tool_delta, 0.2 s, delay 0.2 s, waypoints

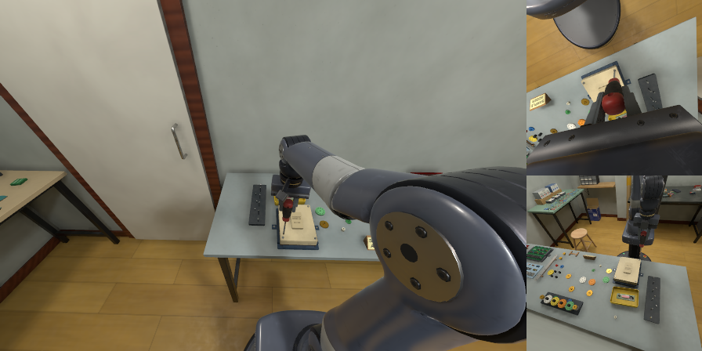R 81 456 381, 0 100 1, -99 0 13, 31. Base. Camera 1505, 0 64 77, 100 0 0

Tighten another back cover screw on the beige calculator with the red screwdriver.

R503500500500500488490 B500500500
